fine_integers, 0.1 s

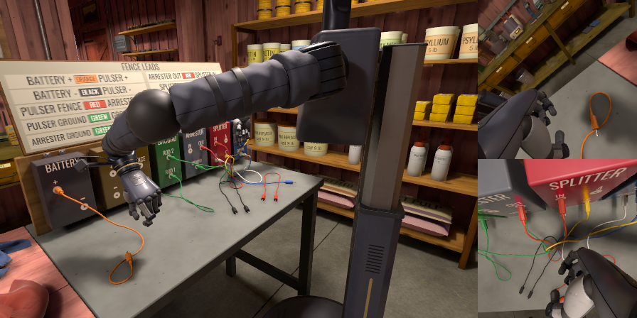R 408 -189 194, -27 83 -48, 29 -41 -87, 16, tips 17 25 106, 17 69 108, 7 43 74, -10 41 66, -22 39 59. L 479 333 92, 0 -1 -100, 94 -35 0, 16, tips 17 -25 106, 17 -69 108, 7 -43 74, -10 -40 66, -22 -39 60. Base. Camera 14 823 471, 34 -89 -31, -94 -35 -2
40779,-18897,19382,-20219,-4754,1017,1649,1662,2467,10626,1696,6927,10754,652,4305,7440,-959,4057,6636,-2152,3936,5911,47862,33325,9224,25753,17802,-126,1625,1678,-2487,10643,1694,-6902,10789,661,-4321,7363,-995,-4038,6605,-2167,-3868,5992,0,0,0

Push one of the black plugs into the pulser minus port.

40741,-18933,19372,-20219,-4754,1011,1711,1673,2468,10623,1726,6977,10751,653,4335,7395,-960,4050,6578,-2112,3934,5885,45458,28844,12936,24965,19497,454,1632,1679,-2478,10644,1672,-6893,10790,663,-4349,7307,-1001,-4011,6548,-2146,-3863,5993,8,0,-5
